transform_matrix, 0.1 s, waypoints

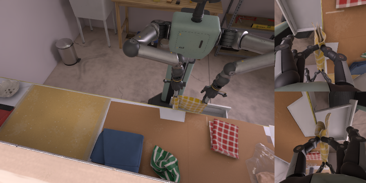R 372 -26 989, 8 17 -98, -99 13 -6, 0, tips 0 -8 143, 23 77 145, 0 9 143, -23 78 145. L 385 162 994, 3 -17 -99, 98 -16 6, 0, tips 0 8 144, 23 -77 145, 0 -9 146, -23 -77 145. Base. Camera 1144 -155 1979, -60 -12 -79, -21 98 1
right matrix: -0.121 -0.989 0.083 0.372 -0.976 0.134 0.170 -0.026 -0.180 -0.060 -0.982 0.989; gripper: 0.000; thumb: 0.000 -0.008 0.143; index: 0.023 0.077 0.145; middle: 0.000 0.009 0.143; ring: -0.023 0.078 0.145
left matrix: 0.171 0.985 0.031 0.385 0.972 -0.163 -0.167 0.162 -0.159 0.059 -0.986 0.994; gripper: 0.000; thumb: 0.000 0.008 0.144; index: 0.023 -0.077 0.145; middle: 0.000 -0.009 0.146; ring: -0.023 -0.077 0.145
base: 0.000 0.000 0.000

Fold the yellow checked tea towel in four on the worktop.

right matrix: -0.144 -0.985 0.092 0.393 -0.974 0.157 0.165 -0.027 -0.177 -0.066 -0.982 0.987; thumb: 0.000 0.012 0.132; index: 0.023 0.078 0.145; middle: 0.000 -0.016 0.129; ring: -0.023 0.078 0.144
left matrix: 0.186 0.982 0.035 0.401 0.969 -0.178 -0.170 0.162 -0.161 0.066 -0.985 0.991; thumb: 0.000 -0.007 0.136; middle: 0.000 0.016 0.132; ring: -0.023 -0.076 0.146
base: -0.001 0.000 0.000
